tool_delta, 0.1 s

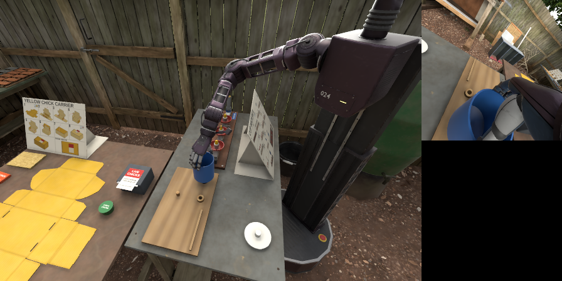R -45 601 568, 0 100 0, -57 0 -82, 81, tips 12 -18 100, 18 86 105, 4 87 105, -10 86 102, -24 86 87. Base. Camera 758, -2 65 76, 100 3 0

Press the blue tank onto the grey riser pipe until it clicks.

R500499500500500500500t500506502i500500501m500498501r500499500l500495503
